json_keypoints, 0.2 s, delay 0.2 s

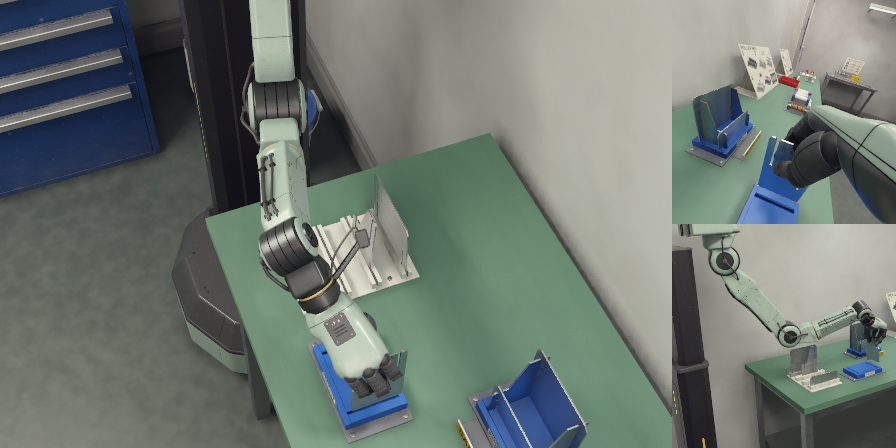R 783 -54 160, 12 37 -92, 99 -1 13, 0, tips 20 48 148, 28 64 149, 5 64 150, -16 59 145. Camera 1342 -367 1442, -54 22 -82, 36 93 1
{"arm": {"points": [768.2, -98.9, 270.1, 772.7, -54.4, 158.4, 792.5, -54.6, 160.9], "thumb": [19.5, 47.5, 147.9], "index": [27.8, 64.2, 149.5], "middle": [4.9, 64.1, 149.6], "ring": [-16.3, 58.8, 145.3]}}

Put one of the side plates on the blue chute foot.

{"arm": {"points": [760.8, -84.5, 255.9, 765.4, -49.9, 140.7, 785.3, -50.0, 143.1], "thumb": [19.6, 64.8, 141.6], "index": [26.8, 52.7, 144.7], "middle": [5.9, 57.8, 146.9], "ring": [-16.2, 59.3, 145.1]}}
